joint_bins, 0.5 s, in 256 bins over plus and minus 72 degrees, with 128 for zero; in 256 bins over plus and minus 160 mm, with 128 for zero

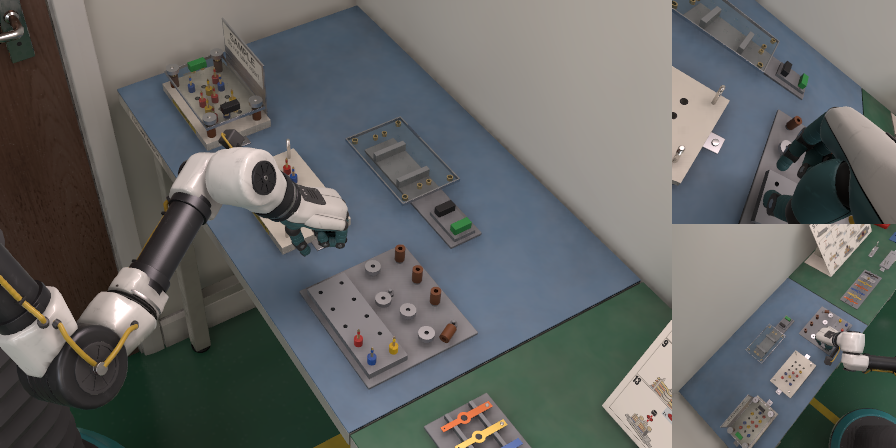R joints -3 28 106 4 -73 42, 427 -416 88, 0 0 -100, 83 -55 0, 11, tips 15 28 125, 15 65 125, 7 43 74, -10 40 66, -21 39 59. Torso joints 447. Base. Camera -352 -929 1145, 58 36 -74, 52 -85 -1

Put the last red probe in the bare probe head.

94 173 129 146 151 174 29 128 128 128 128 128 128 128 128 128 128 128 128 128 128 128 128 128 128 128
